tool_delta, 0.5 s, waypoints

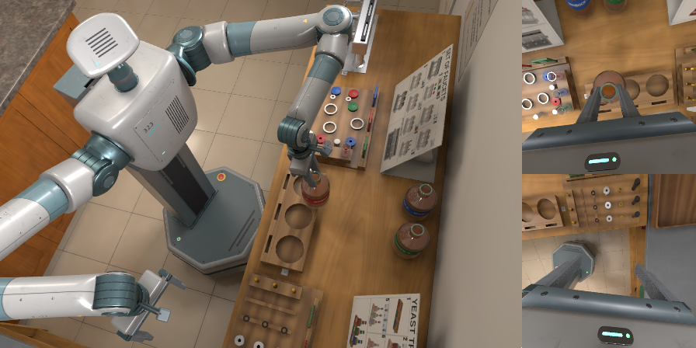R -384 962 122, 0 100 0, -52 0 -85, 128. L 12 1122 541, 19 98 -7, -32 0 -95, 38. Base. Camera 1345, -13 89 45, 99 14 0

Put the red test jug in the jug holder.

R500500500500500500500 L448451503501499496463 B500500500
